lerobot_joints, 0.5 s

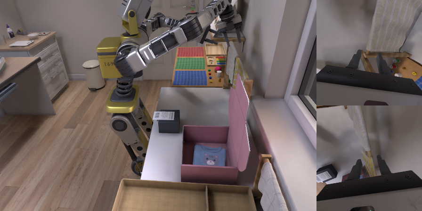R joints 115 -3 -95 54 -83 91 -30, 553 37 416, 33 -3 -94, 94 -6 33, 44. L joints 90 75 -86 132 30 -57 -18, 514 260 366, 93 -7 -37, -37 2 -93, 45. Torso joints 435. Base. Camera 254 -1125 810, -8 83 -55, 100 5 -6
{"right_j1.pos": 115.4, "right_j2.pos": -3.0, "right_j3.pos": -94.7, "right_j4.pos": 53.6, "right_j5.pos": -83.0, "right_j6.pos": 90.8, "right_j7.pos": -30.0, "right_grip.pos": 40, "left_j1.pos": 89.9, "left_j2.pos": 74.8, "left_j3.pos": -86.5, "left_j4.pos": 131.7, "left_j5.pos": 30.3, "left_j6.pos": -57.0, "left_j7.pos": -18.2, "left_grip.pos": 41, "t1.pos": 434.5, "forward.pos": 0.0, "left.pos": 0.0, "turn_left.pos": 0.0}

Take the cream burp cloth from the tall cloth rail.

{"right_j1.pos": 111.3, "right_j2.pos": -7.2, "right_j3.pos": -96.2, "right_j4.pos": 47.2, "right_j5.pos": -84.2, "right_j6.pos": 88.5, "right_j7.pos": -32.2, "right_grip.pos": 40, "left_j1.pos": 83.1, "left_j2.pos": 71.4, "left_j3.pos": -87.6, "left_j4.pos": 125.6, "left_j5.pos": 14.4, "left_j6.pos": -51.2, "left_j7.pos": -10.2, "left_grip.pos": 41, "t1.pos": 434.6, "forward.pos": 0.0, "left.pos": 0.0, "turn_left.pos": 0.0}
